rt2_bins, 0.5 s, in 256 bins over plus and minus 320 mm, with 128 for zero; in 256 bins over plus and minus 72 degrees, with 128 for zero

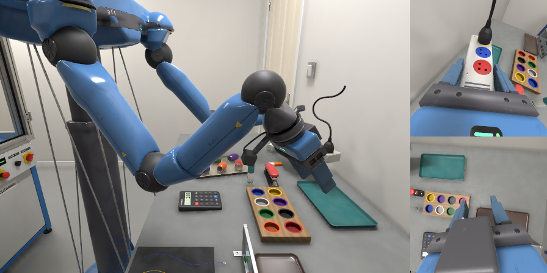R 665 -206 233, 51 29 -81, 55 -84 4, 54. L 710 257 150, 56 -73 -40, -79 -61 0, 66. Base. Camera 577 -671 461, -30 90 -31, 95 31 -1

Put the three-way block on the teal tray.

0 128 128 128 128 128 128 109 128 128 128 128 128 128 104 140 112 112
